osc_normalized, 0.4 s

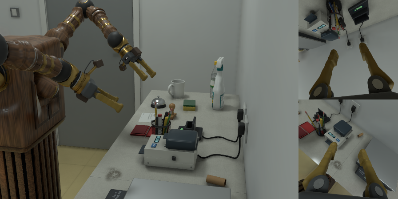R 432 -89 276, 71 38 -59, 48 -88 0, 60. L 460 282 279, 72 -24 -65, 27 96 -5, 60. Camera 776 -1144 655, -20 93 -32, 98 21 -1

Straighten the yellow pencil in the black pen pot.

[0.000, 0.000, 0.000, 0.000, 0.000, 0.000, -0.21, -0.001, -0.002, 0.004, 0.000, 0.000, 0.000, -0.21]
